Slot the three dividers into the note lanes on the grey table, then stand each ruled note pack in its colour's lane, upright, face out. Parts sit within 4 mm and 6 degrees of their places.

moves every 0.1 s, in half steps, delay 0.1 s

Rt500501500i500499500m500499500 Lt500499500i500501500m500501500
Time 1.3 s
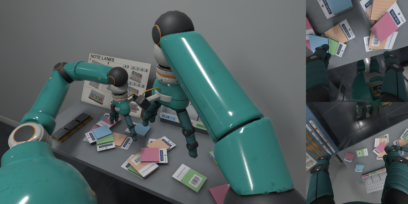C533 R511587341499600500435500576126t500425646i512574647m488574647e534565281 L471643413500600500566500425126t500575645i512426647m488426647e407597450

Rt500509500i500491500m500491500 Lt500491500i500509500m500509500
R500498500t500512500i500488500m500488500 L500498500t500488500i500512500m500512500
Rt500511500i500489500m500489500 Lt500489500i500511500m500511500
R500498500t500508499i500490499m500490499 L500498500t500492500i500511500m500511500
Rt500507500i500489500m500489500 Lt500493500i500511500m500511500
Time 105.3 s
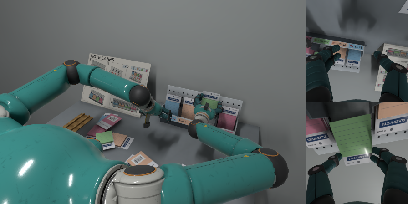C533 R568634451542503591410487542069t500455645i512542646m488541647e572608334 L506641431527578556406507534082t500550645i512452647m488451647e423587432

hold
hold
R500518500506500496500
R500538500511500494500
R501556503509500495500
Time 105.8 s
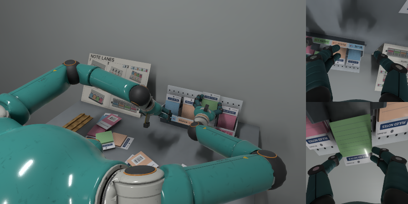C533 R568637451542500591410487542069t500455645i512542646m488541647e571610334 L506641431527578556406507534082t500550645i512452647m488451647e423587432

R503558503505500498500
R501554503
R499540502
R499524502e495508507
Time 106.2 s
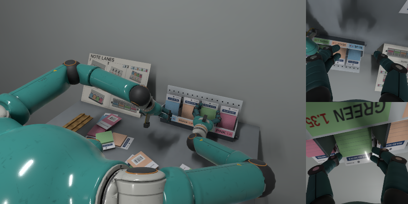C533 R568649452542496591410487541069t500455645i512542646m488541647e568620335 L506641431527578556406507534082t500550645i512452647m488451647e423587432

R500514500
R500506500
hold
hold
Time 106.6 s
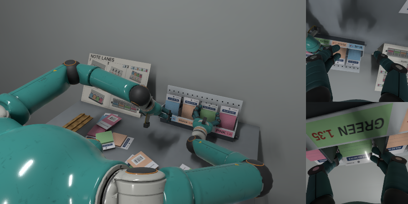C533 R568651452542496591410487541069t500455645i512542646m488541647e568621336 L506641431527578556406507534082t500550645i512452647m488451647e423587432

Rt500506500i500495500m500495500
Rt500499500i500499500m500501500
Rt500498500i500502500m500502500
Rt500497500i500503500m500503500
Ri500502500
hold
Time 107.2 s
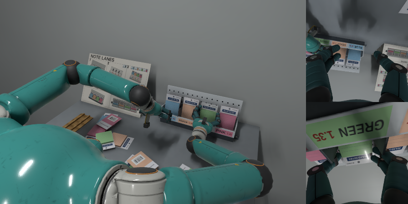C533 R568651452542496591410487541074t500452645i512545647m488543647e568621336 L506641431527579556406507534082t500550645i512452647m488451647e423587432

R500500496 L497498501
R496498489500498500500 L491498505499500502500
R485490474500492500500 L475494513500500504500
R469480452498484499500 L450488524499500506500
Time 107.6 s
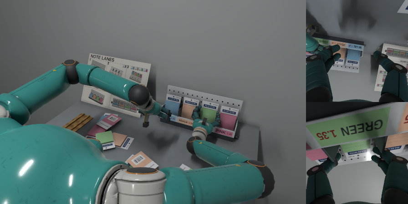C533 R568651450540497591409488540076t500451645i512545647m488544647e568621335 L504641432526579556406507534082t500550645i512452647m488451647e423587432

R447476442490470487500 L425482537497504512500
R420478448479454469500t500501500m500502500 L405478548493506521500
R403486458472440455500e524422456 L394474554487506525500e407466519
R398492469471434446500t500502500 L393474556483506525500e403466513
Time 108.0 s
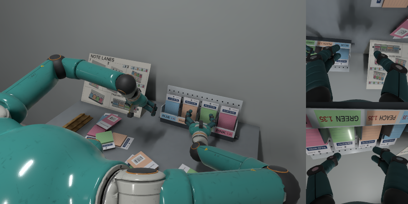C533 R553647439515504599401505514076t500452645i512545647m488544647e574612323 L487637441518583552407497537082t500550645i512452647m488451647e409584437

R399496476473432441500t500501500 L390474557480504522500
R399496480479432438500 L390474557478500516500
R399498482483432438500 L389474559476498511500
R400498485488432442500 L390474557473496506500
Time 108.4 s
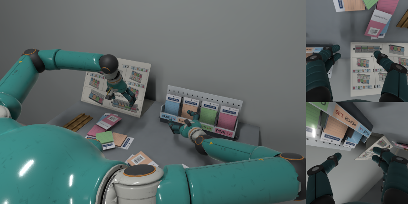C533 R530646433471525592419544463076t500453645i512545647m488545647e576598320 L462631453506592537409490540082t500550645i512452647m488451647e386578438

R401500488493434451500 L390476557473494501500
R406504490501440463500 L396476555473494497500e412494477
R408506491504442467500 L410480546478492495500e432492477
R406504490504436460500 L429484537488490497500
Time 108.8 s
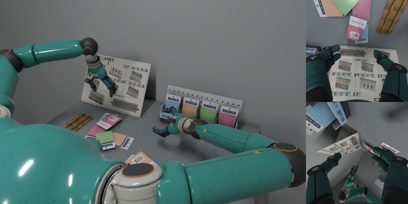C533 R508647430443542570464564432076t500453645i512545647m488545647e575596326 L439626464506598518407499537082t500550645i512452647m488451647e365577434

R403502493505430452500 L452488525496490498500
R403506493505428448500 L475496513
R405506494506428446500 L489498506
R409508493506430446500 L497500501500498500500
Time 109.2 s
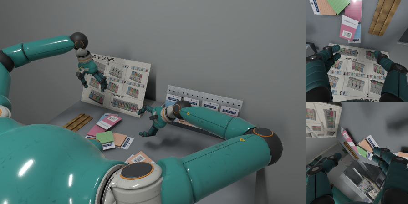C533 R487648427433563538526569433076t500453645i512545647m488545647e569598342 L430624468506599515405501532082t500550645i512452647m488451647e357576431

R409508493507430444500
R412510492506428441500
R415512494507432440500
R415514494507434438500
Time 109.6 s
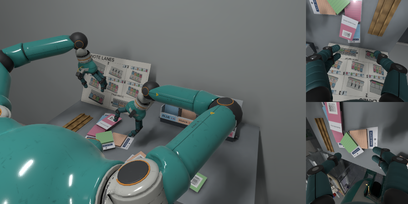C533 R468651425453588510581548466076t500453645i512545647m488545647e552590366 L430624468506599515405501532082t500550645i512452647m488451647e357576431

R414520491507438440500 L500500500
R416526492506446446500
R429534493503460458500
R452542495499480473500
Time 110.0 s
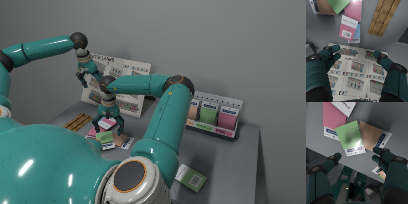C533 R451656424491600501599509510076t500453645i512545647m488545647e521582384 L429624468506599515405501532082t500550645i512452647m488451647e357576431

R473540497497490486500
R492524499
R498512499500500500500
hold
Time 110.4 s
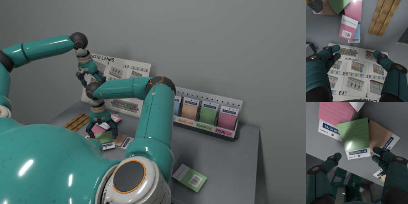C533 R446663423501600499599499516076t500453645i512545647m488545647e508584388 L430624468506599515405501532082t500550645i512452647m488451647e357576431

R498500499500500500500
R500500500
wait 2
R499512502t500497500i500504500m500503500
R501524503501500498500
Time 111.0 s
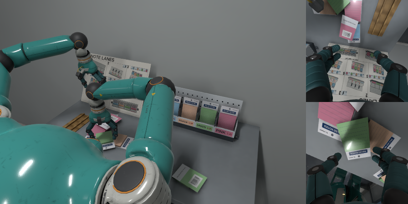C533 R446663423501600499599499516076t500453645i512545647m488545647e508584388 L430624468506599515405501532082t500550645i512452647m488451647e357576431

R502528501i500503500m500503500
R502526501
R500524500
R500518500
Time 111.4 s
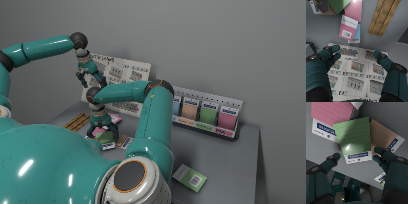C533 R447668424502600500599498517081t500450645i512549647m488548647e507588389 L429624468506599515405501532082t500550645i512452647m488451647e357576431

R500512500
R500508500
hold
hold
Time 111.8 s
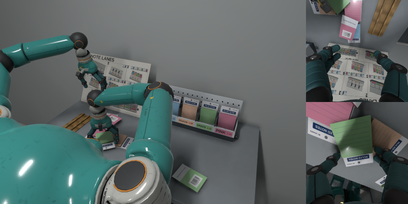C533 R446671424502600500599498516082t500450645i512549647m488549647e506589389 L430624468506599515405501532082t500550645i512452647m488451647e357576431

Rt500506500i500496500m500496500
Rt500513500i500488500m500488500
Ri500488500m500488500
Rt500504500i500493500m500488500
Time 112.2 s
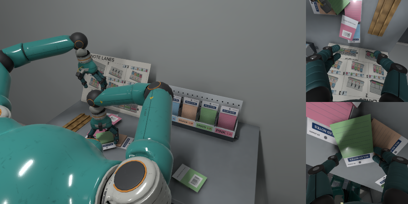C533 R447671424503600500599497516071t500457646i512546646m488545646e506589389 L430624468506599515405501532082t500550645i512452647m488451647e357576431

Rt500501500i500499500m500498500
Rt500506499i500496500m500496500
Rt500512499i500493500m500493500
Rt500513499i500491500m500492500
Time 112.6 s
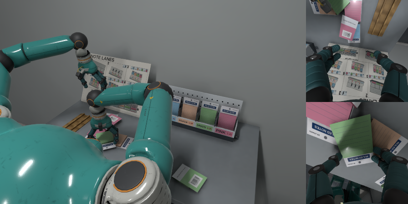C533 R447671424503600500599497516071t500457645i512545646m488544646e506589389 L430624468506599515405501532082t500550645i512452647m488451647e357576431

Ri500490500m500490500
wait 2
R500498500i500489499 Lt500502500i500497500m500498500
R502488501501500503500
R507464499505502509500 L501506498i500498500m500498500
R518442499508508517500 L504514495499502502500
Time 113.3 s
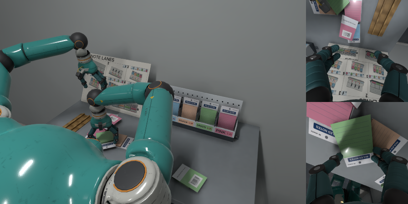C533 R447669424502600501599498516069t500458646i512545647m488543647e507589389 L429624468506599515405501532085t500552645i512449647m488450647e357576431

R539438500505520533500 L512538488497508503500
R558448501501532548500e634496453 L521562481494514504500
R571458502495544561500 L529584473491520507500
R571464502494550569500 L534596467490526509500e531536518
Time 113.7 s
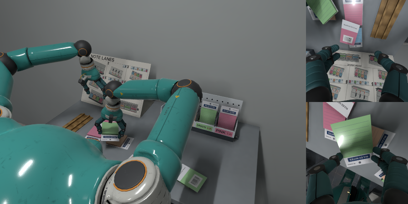C533 R455657424474596506597526498069t500458646i512545647m488543647e527584383 L433634465505599511408500539086t500552645i512449647m488449647e359580433

R568470503491554570500 L531602468488526508500e534540517
R568472503487556571500 L525598474489524506500e532544516
R570476504485554570500 L513584484489520504500e524540510
R572478505483554569500 L505564493494512504500
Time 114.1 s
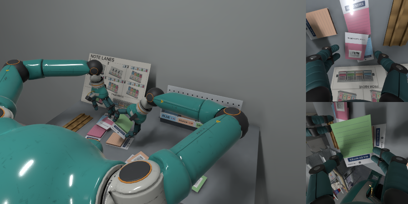C533 R469650425433572520561568459069t500458646i512545647m488543647e556596362 L439656458500600501417500556086t500552645i512449647m488449647e366588436

R574474506481554568500 L503534499497506501500
R576480505480554567500 L499522497
R578478506478554567500
R578478506476552566500
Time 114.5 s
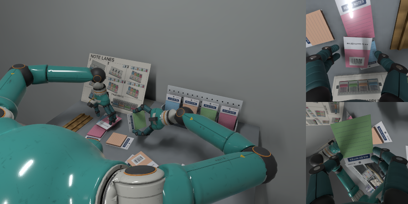C533 R485644426418538544500576435069t500458646i512545647m488543647e569612339 L439663458499600499419500559086t500552645i512449647m488449647e368593437

R579478508477552562500 L500500500
R579478508478550551500
R570480509482546523500
R563480510483542499500
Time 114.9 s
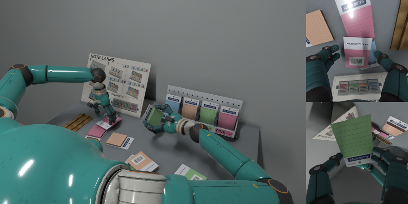C533 R503638429430516570447553434069t500458646i512545647m488543647e572621321 L439663458500600499419500559086t500552645i512449647m488449647e368593437

R570476510483542504500
R580478511482546521500
R584482512487554540500
R585480515492562553500
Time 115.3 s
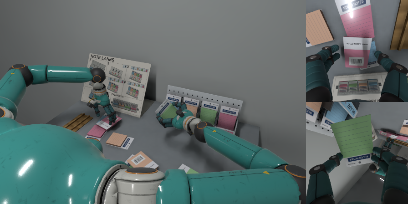C533 R520634432456522587422539451069t500458646i512545647m488543647e576603316 L439663458499600499419500559086t500552645i512449647m488449647e368593437

R589482517497568558500
R592482520502572555500
R595486526506572551500
R602488531510570542500
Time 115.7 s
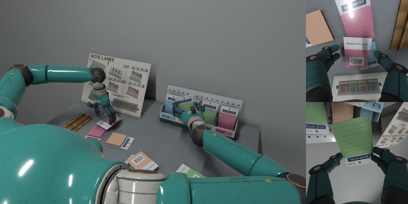C533 R540630436498513599400500498069t500458646i512545646m488543647e576606313 L439663458500600499419500559086t500552645i512449647m488449647e368593437

R605498539511560524500e487538549
R598508545509546508500
R572518546505530498500
R543526541501516494500
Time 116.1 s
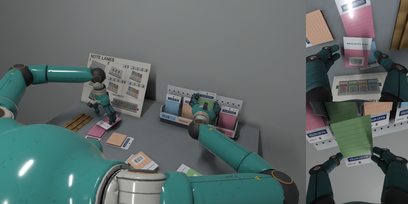C533 R563630445536508593409483537069t500458646i512545646m488543647e573615322 L439663458499600499419500559086t500552645i512449647m488449647e368593437

R520522528
R507512514499502497500
R502506505
R499502502
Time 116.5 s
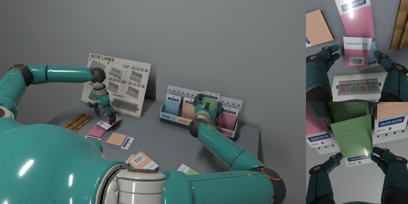C533 R568634450541507591410486542069t500458646i512545646m488543647e571619328 L439663458499600499419500559086t500552645i512449647m488449647e368593437

hold
hold
hold
R503516503499500502500 L500512500
R503534508498500504500 L499524497
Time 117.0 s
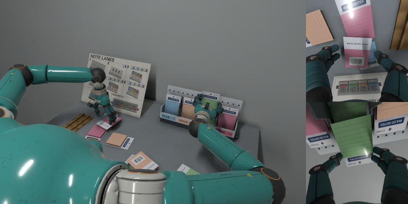C533 R567634450541507591410486541069t500458646i512545646m488543647e571620328 L439663458500600499419500559086t500552645i512449647m488449647e368593437

R503552508 L499530497
R502558505 L500526500
R503554503 L500524500
R501542503e492518503 L501518498
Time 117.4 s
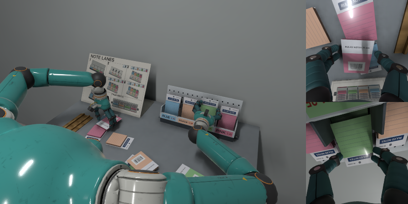C533 R568646451541509591410485542069t500458646i512545646m488543647e569626329 L439669457499600499419500559086t500552645i512449647m488449647e368596437

R500526500 L500510500
R498514499 L500506500
R501506498
hold
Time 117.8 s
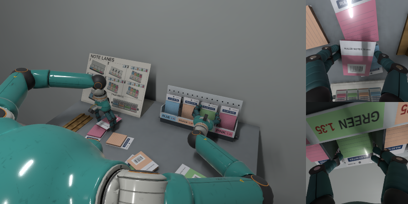C533 R568651452541508591410485541069t500458646i512545646m488543647e567629330 L439671457499600499419500559086t500552645i512449647m488449647e369598437

L500502500500498500500
R500504500
L498502499500500500500
Rt500509499i500493500m500493499 Lt500494500i500504500m500504500
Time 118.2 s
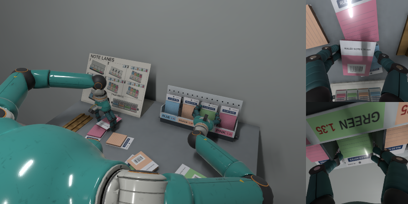C533 R568651452541508591410485541069t500458646i512545646m488543647e567629330 L439671457499600499419500558086t500553645i512449647m488449647e369598437

Rt500503500i500497500m500498500 Lt500486500i500512500m500511500
Rt500499500i500501500m500501500 Lm500512500
Rt500498500i500502500m500502500 Lt500495500i500512500m500512500
Rt500497500i500503500m500504500 Lt500499500i500501500m500501500
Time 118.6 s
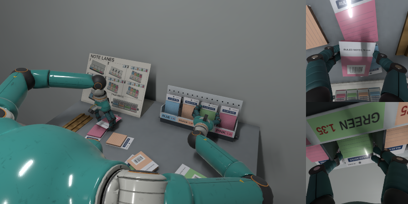C533 R568651451541509591410485541072t500456646i512546647m488544647e567629330 L439671457499600500419499559074t500547645i512456647m488456647e369598437

Rt500497500 Lt500494500i500503500m500503500
Ri500502500m500502500 Lt500488500i500505500m500504500
Rt500498500i500499500
Ri500499500 Lt500486499i500509499m500509499
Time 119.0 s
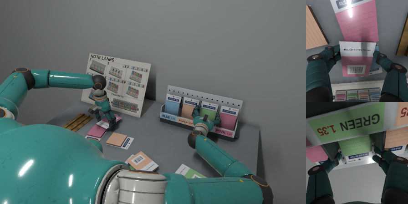C533 R568651451541509591410485541077t500453646i512548647m488547647e567629330 L439671457499600500419499559074t500548645i512456647m488456647e369598437

Lt500487499
hold
hold
R498498495 L502496501501500498500
R496492489502498501500 L503484499503502497500
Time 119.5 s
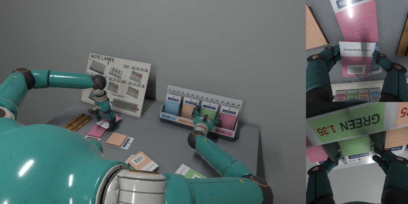C533 R568651451541509591410485542077t500453646i512548647m488547647e567629330 L439671457499600500419499559073t500547645i512457647m488457647e369598437

R496474479510498502500 L502454496511506494500
R497454472520500504500t500499500 L505426493521512492500
R505430489543508512500 L513404484536526492500e476444490
R506412511566512520500 L526392474549540493500
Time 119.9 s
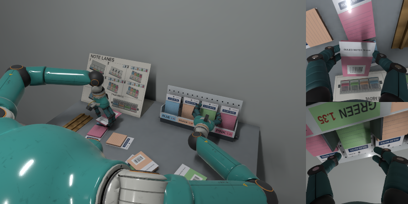C533 R567645447540503592410480540078t500452646i512548647m488547647e568629325 L439662457503600509422497562073t500547645i512457647m488457647e365593436

R486410507576504522500e458566527 L542390468549554493500
R457420488575490517500e462554518 L553402462541564491500
R433436469570474509500e473540501 L560416456528572486500
R418454453561460496500e488520486 L563430455513576480500
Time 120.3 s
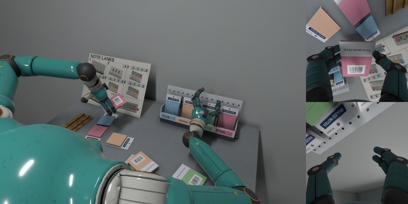C533 R564626447544464582416450523078t500452646i512548647m488547647e561641329 L448639451519591538450476583073t500547645i512457647m488457647e362582434

R415474446546446480500e515490471 L564450458499576471500
R416484442532436466500e535460469 L565462461490574463500
R422496444517430460500e546434474 L563476464482566455500
R427498447506426455500 L563484466478560451500
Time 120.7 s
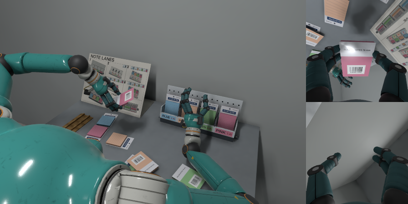C533 R545618436508433574413460473078t500452646i512548647m488547647e563640324 L463627441555582518498479598073t500547645i512457647m488457647e357581432

R432502451495424450500 L564494467474550449500
R436506452489424450500 L572502466470540454500
R436508452485428454500 L579508458473530467500
R433510454484434462500 L583512453480522480500e576564522
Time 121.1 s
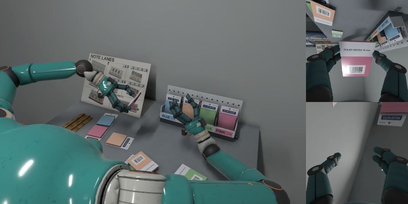C533 R527618423441445559437487424078t500452646i512548647m488547647e573617323 L481625431580554474534495594073t500547645i512457647m488457647e362601435

R439510460488452477500 L576506456487516490500e573534517
R449510471494472493500 L558498466491510496500
R465502485498484499500 L533494479494506498500
R482502497 L513498490
